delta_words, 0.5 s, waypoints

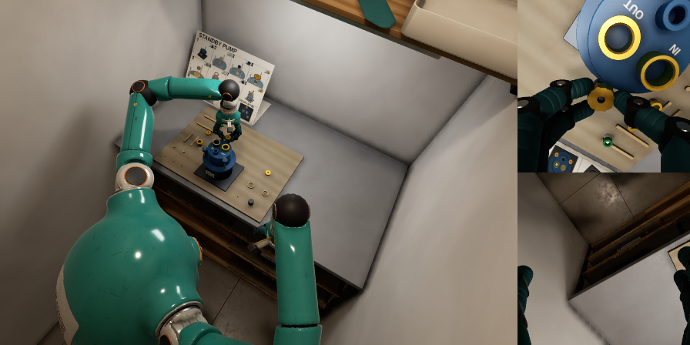R 123 786 296, 0 100 0, -49 0 87, 126, tips 0 -75 146, 12 74 147, -12 74 147. L -22 963 835, 0 100 0, -100 0 -9, 15, tips 0 16 146, 12 -17 146, -12 -15 146. Base. Camera 1145, 9 82 57, 99 -11 0

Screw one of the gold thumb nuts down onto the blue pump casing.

R right 0 L right 1 near 1 tipaway 0 open 7t500504500i500495500m500495500 B500500500
